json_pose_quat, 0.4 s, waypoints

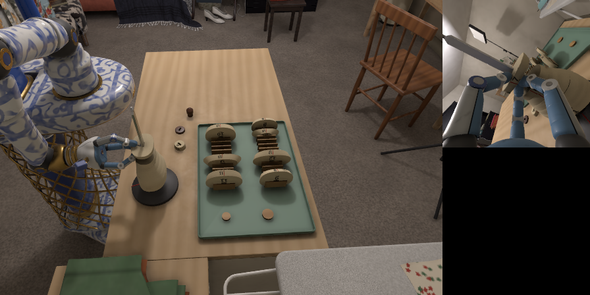R 277 -291 190, 100 3 5, 5 1 -100, 8, tips 0 -17 145, 5 8 142, -5 9 142. Base. Camera 475 -846 803, 5 66 -75, 100 -8 0
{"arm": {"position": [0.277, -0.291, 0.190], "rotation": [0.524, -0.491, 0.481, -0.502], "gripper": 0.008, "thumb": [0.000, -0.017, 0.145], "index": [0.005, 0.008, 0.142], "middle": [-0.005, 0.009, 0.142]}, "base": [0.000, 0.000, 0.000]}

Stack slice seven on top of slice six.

{"arm": {"position": [0.278, -0.291, 0.190], "rotation": [0.523, -0.492, 0.483, -0.501], "gripper": 0.006, "thumb": [0.000, -0.018, 0.145]}}
